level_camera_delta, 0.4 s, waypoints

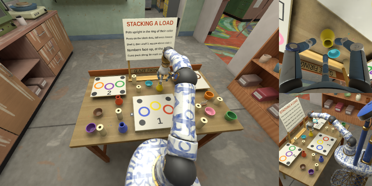R 191 615 682, 0 100 2, -99 0 -10, 58, tips 0 -37 147, 32 18 147, -32 18 147. Base. Head -6 49. Camera 738, 0 75 66, 100 0 0

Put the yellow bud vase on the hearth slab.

R491546500500500500501t500500500i501500500m500500500 B500500500
